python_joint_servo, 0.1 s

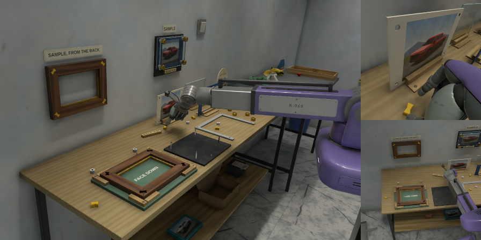R joints 3 83 136 -36 -55 100, 784 -118 41, 45 10 -89, 17 -98 -3, 17, tips 15 23 122, 15 73 123, 6 36 87, -9 31 78, -18 32 70. Torso joints 587. Base. Camera 309 1113 578, 30 -88 -37, -94 -35 6
arm.servo_j([0.052, 1.455, 0.136, -0.629, -0.965, 1.748])
arm.gripper.move(0.017)
arm.move_thumb(0.015, 0.023, 0.122)
arm.move_index(0.015, 0.073, 0.123)
arm.move_middle(0.006, 0.036, 0.087)
arm.move_ring(-0.009, 0.031, 0.078)
arm.move_little(-0.018, 0.032, 0.070)
torso.move(0.587)
base.move(0.000, 0.000, 0.000)

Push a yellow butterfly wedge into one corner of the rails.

arm.servo_j([0.050, 1.451, 0.140, -0.632, -0.963, 1.753])
arm.gripper.move(0.016)
arm.move_ring(-0.009, 0.031, 0.077)
arm.move_little(-0.018, 0.032, 0.071)
